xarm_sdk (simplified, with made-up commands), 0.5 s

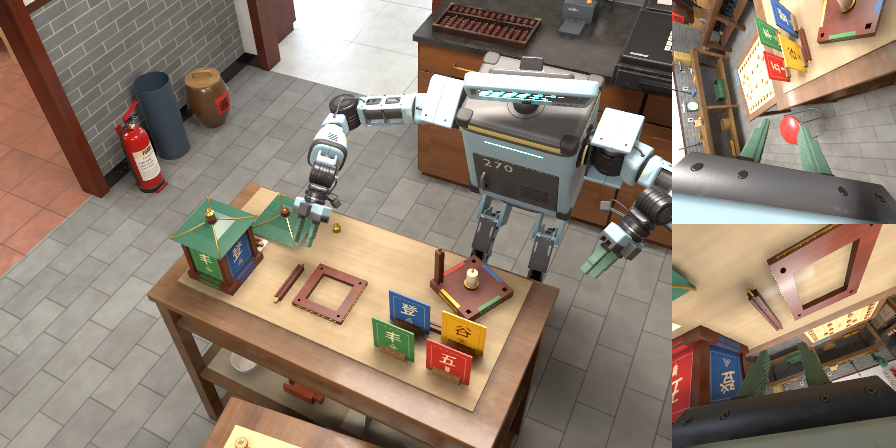R 564 -482 153, 70 0 -71, 14 98 14, 40. L 482 315 350, 58 -41 -71, -57 41 -71, 40. Base. Camera 1603 400 1609, -56 -41 -72, -51 86 -9
right.set_servo_cartesian([564.0, -482.3, 152.9, 168.8, 43.7, 164.2])
right.set_gripper_position(312)
left.set_servo_cartesian([482.4, 314.8, 350.5, -134.8, 0.1, -125.8])
left.set_gripper_position(307)
base.move(0.0, 0.0, 0.0)

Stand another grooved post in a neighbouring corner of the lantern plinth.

right.set_servo_cartesian([559.8, -506.2, 90.3, 179.8, 50.2, 180.7])
left.set_servo_cartesian([482.3, 314.7, 350.4, -134.9, 0.1, -125.8])
